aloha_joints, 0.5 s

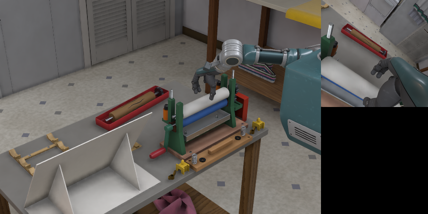R joints 53 44 -60 99 37 -71 51, 612 -154 203, 1 0 -100, 100 -1 1, 55, tips 16 11 124, 25 81 126, 5 82 125, -10 42 60, -22 40 55. Torso joints 797. Base. Camera -491 1057 1116, 64 -57 -51, -67 -74 -1
[0.932, 0.763, -1.052, 1.730, 0.641, -1.243, 0.892, 0.57, 0.016, 0.011, 0.124, 0.025, 0.081, 0.126, 0.005, 0.082, 0.125, -0.010, 0.042, 0.060, -0.022, 0.040, 0.055, 0.797, 0.000, 0.000, 0.000]

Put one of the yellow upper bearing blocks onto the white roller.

[0.944, 0.828, -1.059, 1.865, 0.697, -1.214, 0.742, 0.53, 0.015, 0.014, 0.124, 0.024, 0.079, 0.126, 0.006, 0.080, 0.125, -0.010, 0.041, 0.065, -0.021, 0.040, 0.058, 0.797, 0.000, 0.000, 0.000]
